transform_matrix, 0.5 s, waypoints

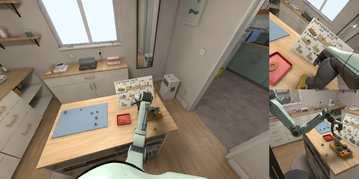R 526 -366 158, 0 0 -100, 95 -31 0, 32, tips 24 19 149, 20 88 150, 8 52 89, -14 48 80. Camera 67 -44 860, 63 -40 -67, -54 -84 -1
matrix: 0.310 0.951 -0.002 0.526 0.951 -0.310 0.002 -0.366 0.001 -0.003 -1.000 0.158; gripper: 0.032; thumb: 0.024 0.019 0.149; index: 0.020 0.088 0.150; middle: 0.008 0.052 0.089; ring: -0.014 0.048 0.080

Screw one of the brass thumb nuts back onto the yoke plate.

matrix: 0.310 0.951 -0.001 0.495 0.951 -0.310 0.000 -0.367 0.000 -0.001 -1.000 0.159; gripper: 0.027; thumb: 0.020 0.024 0.149; middle: 0.008 0.052 0.090; ring: -0.014 0.048 0.079
